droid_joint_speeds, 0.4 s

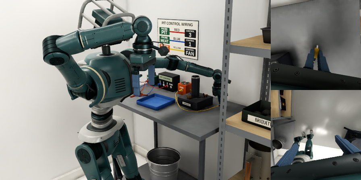R joints -14 132 37 94 -47 101 -152, 383 -327 441, 0 0 -100, 0 -100 0, 110. L joints 67 67 -83 52 87 -64 28, 483 629 29, 15 12 -98, 66 -75 1, 12. Torso joints 476. Base. Camera 794 -1191 752, -44 84 -32, 89 45 -5

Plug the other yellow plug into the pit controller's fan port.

[0.00, 0.00, 0.00, 0.00, 0.00, 0.00, 0.00, 0.00, 0.18, 0.57, 0.08, 1.28, -0.27, -0.39, 0.77, 1.00, 0.000, 0.000, 0.000, 0.000]
